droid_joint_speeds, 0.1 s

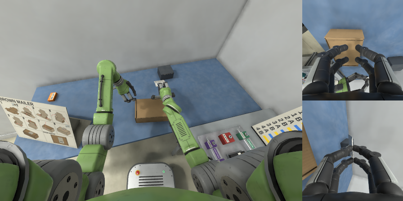R joints -15 -52 94 43 -23 -20 35, 618 -91 179, 94 10 -33, 33 3 94, 0, tips 18 -5 146, 18 6 147, -18 8 146, -18 -4 146. L joints -1 -3 68 49 79 -145 -111, 538 106 170, 1 -34 -94, 100 3 0, 16, tips 19 13 147, 18 -19 146, -18 -18 146, -18 15 147. Torso joints 736. Base. Head -2 56. Camera 104 -2 771, 56 -2 -83, -3 -100 0

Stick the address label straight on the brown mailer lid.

[-0.63, -0.48, -0.36, 0.97, -0.71, -0.75, 1.24, 1.00, 0.000, 0.000, 0.000, 0.000, 0.000, 0.000, 0.000, 0.000, 0.000, 0.000, 0.000, 0.000, 0.00, 0.01, -0.01, -0.01, 0.00, 0.00, 0.00, 0.93, 0.000, -0.015, 0.000, 0.000, 0.012, 0.000, 0.000, 0.014, 0.000, 0.000, -0.017, 0.000, 0.000, 0.000, 0.000, 0.00, 0.00, 0.00]
